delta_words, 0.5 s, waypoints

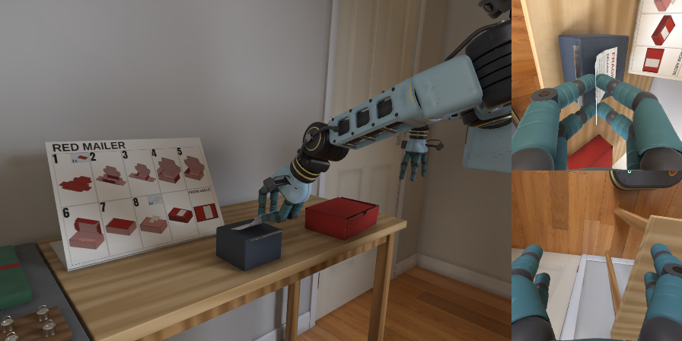R 594 219 1258, 0 100 0, -66 0 -75, 112, tips 19 -66 131, 19 66 131, -19 67 131, -19 -66 131. L 41 229 745, -43 78 46, -53 -62 58, 0, tips 19 5 130, 19 -7 130, -19 -6 130, -19 6 130. Base. Camera 361, 1 18 98, 100 -4 0

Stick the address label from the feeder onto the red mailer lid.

R right 0 tipaway 0t500500500i500500500m500500500r500500500 L right 20 up 63 away 62 tipnear 5 tipright 5t500493497i500509496m500510495r500490496 B500500500
